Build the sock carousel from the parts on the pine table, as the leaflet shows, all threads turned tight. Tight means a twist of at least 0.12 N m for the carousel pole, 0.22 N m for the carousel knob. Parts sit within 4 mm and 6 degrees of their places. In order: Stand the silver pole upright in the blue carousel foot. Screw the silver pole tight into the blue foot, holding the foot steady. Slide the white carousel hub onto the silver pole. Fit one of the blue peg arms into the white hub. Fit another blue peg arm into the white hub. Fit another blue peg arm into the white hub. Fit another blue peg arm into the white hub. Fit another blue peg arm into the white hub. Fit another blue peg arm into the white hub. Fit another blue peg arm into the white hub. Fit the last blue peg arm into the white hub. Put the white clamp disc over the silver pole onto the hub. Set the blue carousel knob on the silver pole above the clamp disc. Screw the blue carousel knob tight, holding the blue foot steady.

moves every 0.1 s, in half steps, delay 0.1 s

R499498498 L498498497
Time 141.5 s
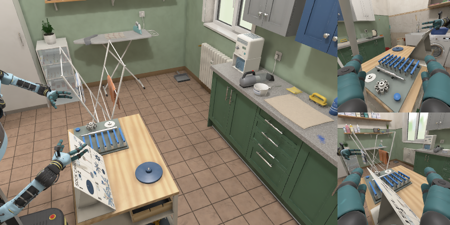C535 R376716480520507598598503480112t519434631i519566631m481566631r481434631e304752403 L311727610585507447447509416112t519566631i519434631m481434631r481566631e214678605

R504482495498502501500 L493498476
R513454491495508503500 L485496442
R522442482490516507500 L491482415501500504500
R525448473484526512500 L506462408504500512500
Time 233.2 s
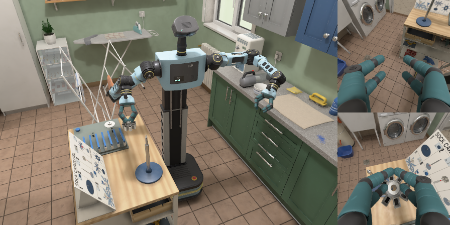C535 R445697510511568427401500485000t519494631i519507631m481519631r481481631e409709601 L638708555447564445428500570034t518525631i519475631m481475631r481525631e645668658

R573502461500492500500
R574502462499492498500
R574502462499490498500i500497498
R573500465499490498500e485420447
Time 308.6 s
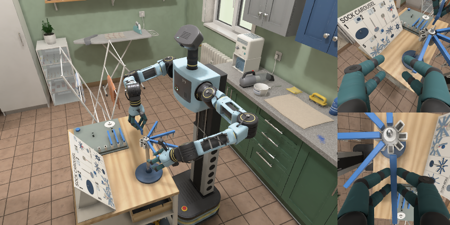C535 R458713518505599490412500452005t519489630i519510630m481511630r481489630e441680596 L484708447435564541553500585034t518525631i519475631m481475631r481525631e586668462

hold
hold
hold
R502500503
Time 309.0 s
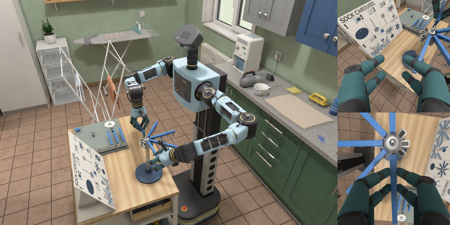C535 R459713516506599489413500452005t519489630i519510630m481511630r481489630e442680594 L483708447435564541553500585034t518525631i519475631m481475631r481525631e586668462

R504504502
R504508499499502498500
R504510499
R503512500
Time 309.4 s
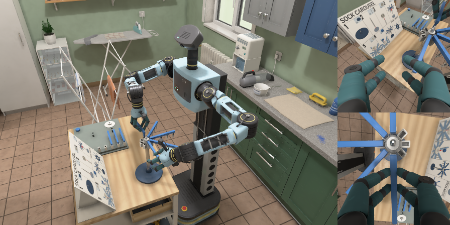C535 R460714515506599489412500452005t519489630i519510630m481511630r481489630e442681594 L484708447435564541553500585034t518525631i519475631m481475631r481525631e586668462

R502512503
R501512504
R501512504
R501514504
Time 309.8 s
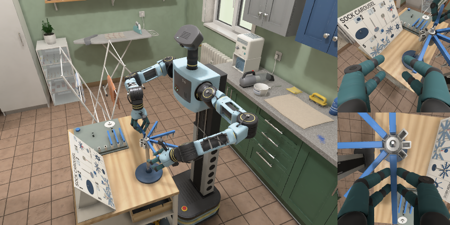C535 R460716515506599489412500452005t519489630i519510630m481511630r481489630e443682594 L483708447435564541553500585034t518525631i519475631m481475631r481525631e586668462

R502514503
R502514503
R502512503
R502514503
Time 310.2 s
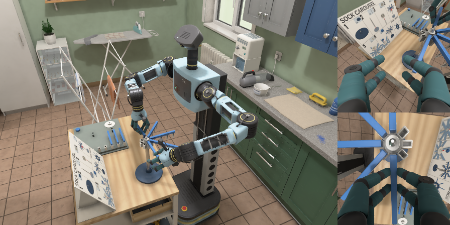C535 R460719515506599489412500452005t519489630i519511630m481511630r481489630e443683595 L483708447435564541553500585034t518525631i519475631m481475631r481525631e586668462

R502514503
R501514502
Rt500520490i500469479r500530482
hold
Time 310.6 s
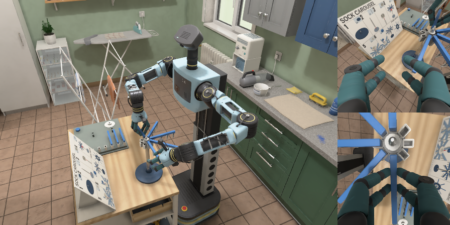C535 R460721515506599489412500452005t519489630i519511630m481511630r481489630e443684595 L483708447435564541553500585034t518525631i519475631m481475631r481525631e586668462

R502500503
hold
hold
R510500507500514500500
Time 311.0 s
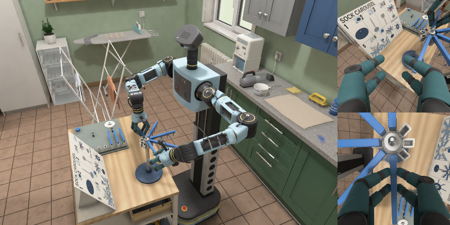C535 R460722515506599489412500452005t519489630i519510630m481511630r481489630e443685595 L483708447435564541553500585034t518525631i519475631m481475631r481525631e586668462

R518498512501530502500
R525498514501542502500
R528498512500546500500
R529500509500546500500
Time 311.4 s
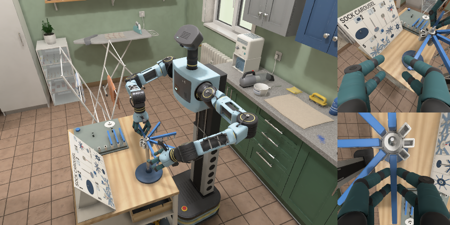C535 R462722516504599488406500465005t519489630i519510630m481511630r481489630e443685595 L483708447435564541553500585034t518525631i519475631m481475631r481525631e586668462

R529500509500546500500
R529498506500546500500
R531498505500546500500
R531498502500546500500e508500487
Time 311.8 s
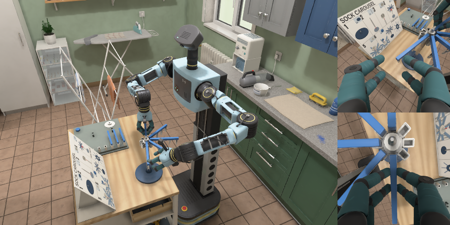C535 R467722517501599488400500492005t519489630i519510630m481511630r481489630e444687595 L483708447435564541553500585034t518525631i519475631m481475631r481525631e586668462

R530500501500544500500
R529500499500544500500
R528498497499542498500t500515493i500476486m500476487r500523488e508494484
R519498499499530498500t500505498i500491496m500491496r500508496e505490487
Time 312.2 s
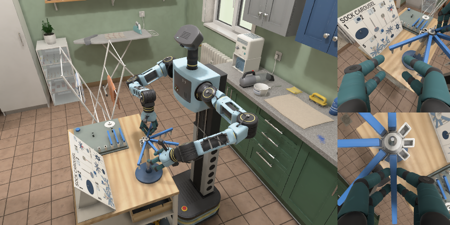C535 R471722517497599488402500519005t519489630i519510630m481511630r481489630e445687592 L483708447435564541553500585034t518525631i519475631m481475631r481525631e586668462

R510496500500516500500t500499500i500501500m500501500r500499500
Rt500497500i500503500m500503500r500497500
R502492503t500497500m500503500
R501470504
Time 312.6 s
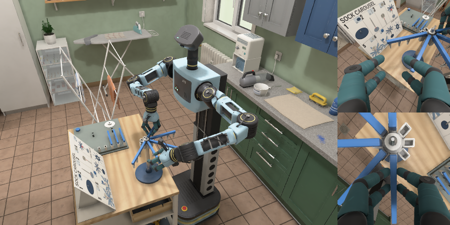C535 R474722517496599489405500532010t519486630i519513631m481513630r481487631e446686591 L484708447435564541553500585034t518525631i519475631m481475631r481525631e586668462

R493444507i500501500e490456500
R466440522i500502500m500501500r500498500e473436521
R435454539t500499500i500503500m500502500e460438551
R405478556t500498501m500502501r500498501e456466573
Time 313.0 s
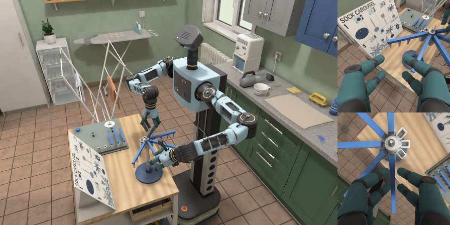C535 R472715517496599488405500532013t519485630i519514631m481515630r481485630e444680591 L484708447435564541553500585034t518525631i519475631m481475631r481525631e586668462

R392498565499498498500r500498501e460496585
R389524569496490491500e465522599
R395542570490480483500m500501500r500499500e471538611
R401558571485472479500i500501501
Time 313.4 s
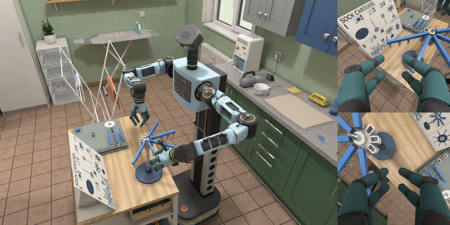C535 R455713527498599487405502530018t519483631i519517631m481517631r481483631e437678606 L483708447435564541553500585034t518525631i519475631m481475631r481525631e586668462

R405564570481468477500
R408570570482468478500
R408574568483468483500
R409578565486468490500
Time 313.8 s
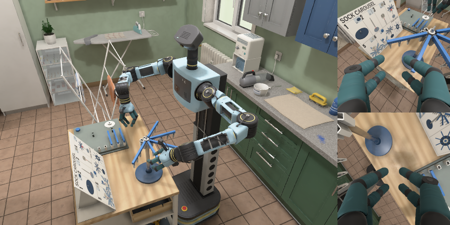C535 R439724538514597479402517512019t519483631i519518631m481517631r481483631e434686625 L483708447435564541553500585034t518525631i519475631m481475631r481525631e586668462

R408578560489468498500
R410580557493468507500
R412582553497468517500
R414584551502468523500
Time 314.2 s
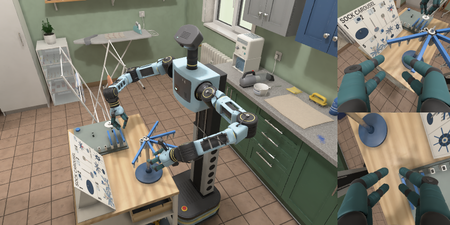C535 R423737548522594475403521492019t519483631i519518631m481518631r481483631e436691634 L483708447435564541553500585034t518525631i519475631m481475631r481525631e586668462

R414584549505466528500
R418588546509466530500
R424592542511466529500
R442594532508476521500
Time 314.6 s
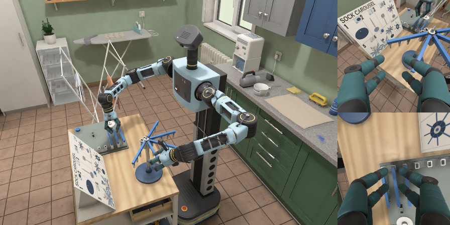C535 R408752556514597481404508473019t519483631i519518631m481518631r481482631e437693634 L483708447435564541553500585034t518525631i519475631m481475631r481525631e586668462

R462588522504486512500
R480562514
hold
R500508503
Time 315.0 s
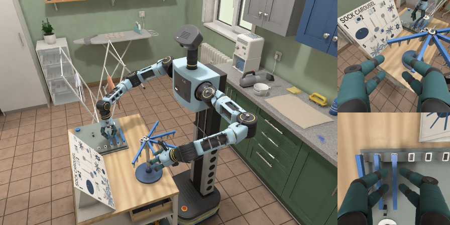C535 R399767560507599485407501463019t519483631i519518631m481518631r481482631e438697631 L483708447435564540553500585034t518525631i519475631m481475631r481525631e586668462

R503500500500500503500
hold
hold
R501514502
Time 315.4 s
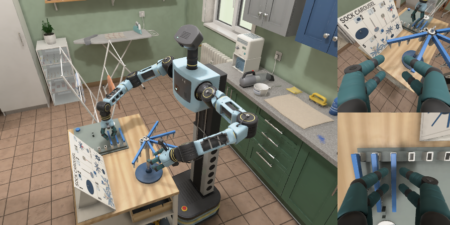C535 R399768561506599485407500463019t519483631i519518631m481518631r481482631e438698631 L484708447435564541553500585034t518525631i519475631m481475631r481525631e586668462

R501528502
R501536502
R501532502t500505500i500494500m500495500r500505500
R501522502
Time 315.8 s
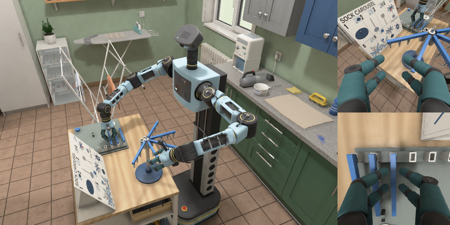C535 R399772560506599485407500463019t519483631i519518631m481518631r481482631e439699630 L483708447435564541553500585034t518525631i519475631m481475631r481525631e586668462

Rt500505500i500494500m500495500r500505500
Ri500494500m500495500r500505500
Rt500500499i500499500m500495500r500501500
Rt500509496i500487494m500488495r500512495
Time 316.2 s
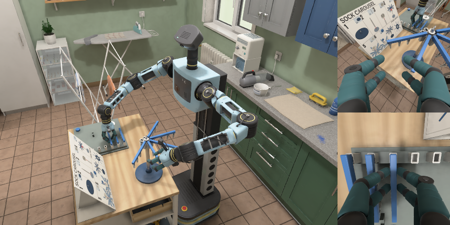C535 R399775560506599485407500463009t519487632i519512632m481513631r481487632e439700629 L484708447435564541553500585034t518525631i519475631m481475631r481525631e586668462

Rt500517492i500475486m500477487r500524487
Rt500523488i500466478m500469479r500533478
Ri500468479r500532479
R502492503r500532480
